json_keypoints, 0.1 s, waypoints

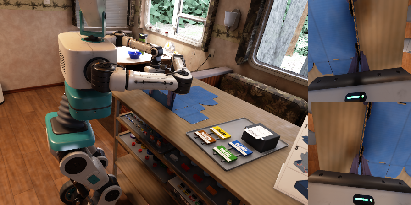R 498 -60 40, 0 0 -100, 99 15 0, 8. L 470 120 39, 0 0 -100, -99 -17 0, 7. Base. Camera -179 -1020 628, 45 77 -45, 88 -46 11
{"right": {"points": [497.9, -59.8, 160.4, 483.9, -61.7, 40.4, 511.4, -57.4, 40.4]}, "left": {"points": [470.2, 119.7, 159.4, 456.2, 117.6, 39.4, 483.2, 122.2, 39.4]}, "base": [0.0, 0.0, 0.000]}

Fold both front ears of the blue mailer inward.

{"right": {"points": [492.7, -61.5, 160.4, 482.1, -62.8, 40.4, 502.3, -59.7, 40.3]}, "left": {"points": [467.5, 118.8, 159.4, 457.2, 117.6, 39.4, 476.9, 120.5, 39.4]}}
